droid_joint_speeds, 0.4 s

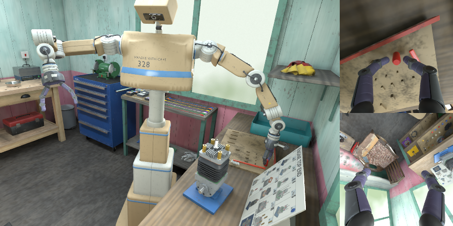R joints 62 70 -46 107 -83 3 15, 404 -371 1212, 30 33 -89, -35 91 22, 120, tips 0 -68 146, 0 68 147. L joints 40 66 -122 42 -11 28 -123, 160 680 885, 0 0 -100, 76 -65 0, 31, tips 0 24 146, 0 -24 146. Torso joints 746. Base. Camera 1174 189 1519, -93 -8 -36, -11 99 6

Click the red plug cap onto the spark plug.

[0.00, 0.00, 0.00, 0.00, 0.00, 0.00, 0.00, 0.05, 0.000, 0.000, 0.000, 0.000, 0.000, 0.000, 0.00, 0.00, 0.00, 0.00, 0.00, 0.00, 0.00, 0.85, 0.000, -0.020, 0.001, 0.000, 0.014, 0.000, 0.000, 0.000, 0.000, 0.000]
